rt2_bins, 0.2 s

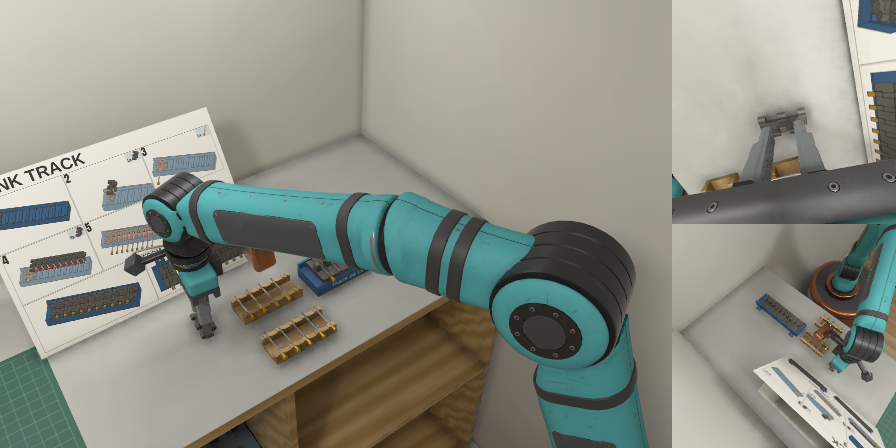R 646 489 39, 0 0 -100, 98 21 0, 24. Camera -109 496 824, 73 -24 -64, -32 -95 0

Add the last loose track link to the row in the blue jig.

0 128 128 123 128 128 128 200
